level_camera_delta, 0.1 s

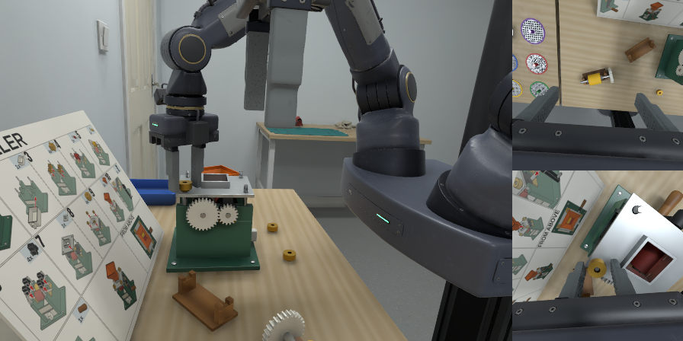R -115 187 564, 0 100 0, 69 0 72, 36. L 9 20 288, 0 100 0, -15 0 99, 110. Base. Camera 345, 2 27 96, 100 -6 0

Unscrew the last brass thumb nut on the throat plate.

R499499500500557500500
